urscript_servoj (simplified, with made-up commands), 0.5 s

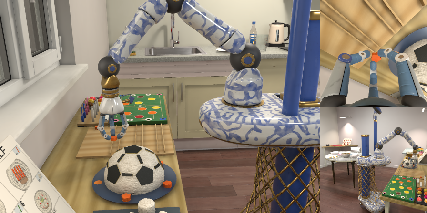R joints 5 46 20 96 -22 42 -76, 552 82 81, 1 0 -100, -20 98 -1, 24, tips 0 -18 145, 18 10 146, -19 10 146. Torso joints 577. Base. Camera 405 1156 536, -2 -95 -31, -100 3 -2
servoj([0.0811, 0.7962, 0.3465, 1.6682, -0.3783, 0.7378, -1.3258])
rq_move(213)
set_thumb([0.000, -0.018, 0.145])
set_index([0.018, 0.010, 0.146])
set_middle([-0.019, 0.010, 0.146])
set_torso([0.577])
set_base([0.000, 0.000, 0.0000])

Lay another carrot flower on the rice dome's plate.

servoj([-0.0471, 0.8540, 0.3806, 1.6932, -0.4621, 0.6810, -1.3664])
rq_move(239)
set_index([0.015, 0.009, 0.145])
set_middle([-0.015, 0.009, 0.144])
set_base([0.000, 0.000, 0.0001])
